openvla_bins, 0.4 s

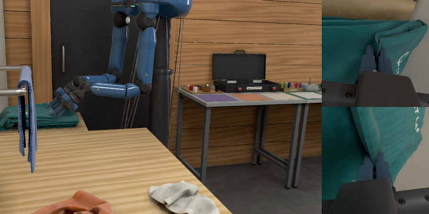R -642 2 2124, -73 66 -16, -55 -71 -43, 8. L -569 44 1964, -73 66 -16, -55 -71 -43, 9. Base. Camera 1384, 4 -97 -23

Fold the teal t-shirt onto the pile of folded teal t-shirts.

154 127 135 128 131 128 12 152 127 135 128 131 129 18 128 128 128
